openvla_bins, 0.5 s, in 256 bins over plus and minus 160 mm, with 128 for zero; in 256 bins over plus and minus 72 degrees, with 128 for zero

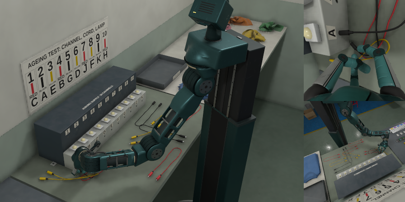R -318 304 1731, -24 51 83, 39 83 -40, 27, tips 0 30 106, 15 9 152, -15 9 152. Base. Camera 2009, 3 -84 -53

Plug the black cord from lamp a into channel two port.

127 132 134 129 128 128 46 128 128 128 128 128 128 128 128 128 128 128 128
